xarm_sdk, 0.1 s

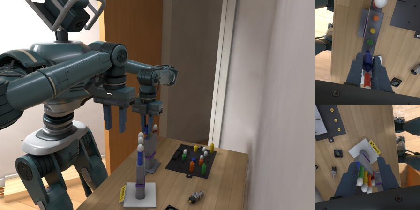R 360 -179 301, 0 0 -100, -100 -1 0, 35. L 351 62 192, -1 0 -100, 100 0 -1, 17. Base. Camera 721 -747 596, -36 88 -32, 92 38 3
right.set_servo_cartesian([359.9, -179.0, 300.9, 179.9, -0.1, -89.5])
right.set_gripper_position(274)
left.set_servo_cartesian([351.4, 61.5, 192.1, -179.7, -0.1, 90.1])
left.set_gripper_position(129)
base.move(0.0, 0.0, 0.0)

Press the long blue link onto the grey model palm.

right.set_servo_cartesian([360.1, -179.1, 301.0, 179.9, -0.1, -89.5])
left.set_servo_cartesian([351.4, 62.5, 185.1, -180.0, 0.0, 90.1])
left.set_gripper_position(0)
base.move(-0.2, 0.0, 0.0)
